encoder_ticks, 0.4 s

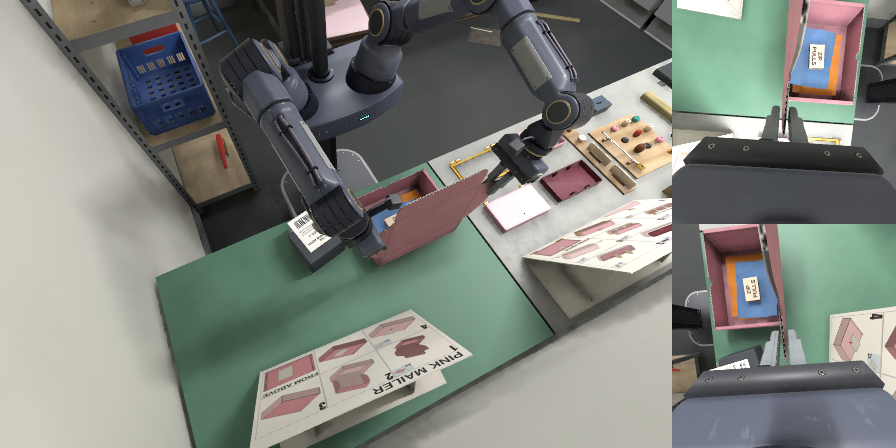R joints 0 51 1 53 3 76 -90, 628 -155 1043, 0 41 -91, 100 0 0, 12. L joints 0 51 1 53 3 77 -91, 628 159 1043, -1 -40 -92, -100 1 0, 12. Torso joints 563. Base. Camera 886 -354 1754, -42 17 -89, 43 90 -3
2049,2623,2062,2652,2083,2916,1026,12,2051,2625,2060,2646,2082,2923,1016,12,563,0,0,2048

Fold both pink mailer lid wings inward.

2049,2622,2062,2655,2082,2912,1025,6,2051,2623,2060,2648,2082,2921,1016,7,563,0,0,2048
